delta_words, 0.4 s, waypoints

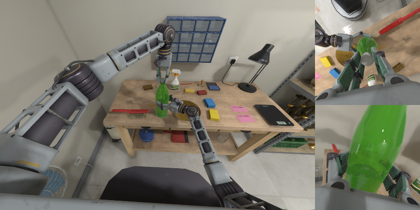R 34 513 564, -78 11 62, 62 0 78, 90. L 33 339 566, 0 100 0, -98 0 22, 30. Camera 668, 0 71 71, 100 0 0

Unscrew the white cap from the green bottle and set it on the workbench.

R down 1 cw 1 close 6 L up 1 ccw 39 close 30
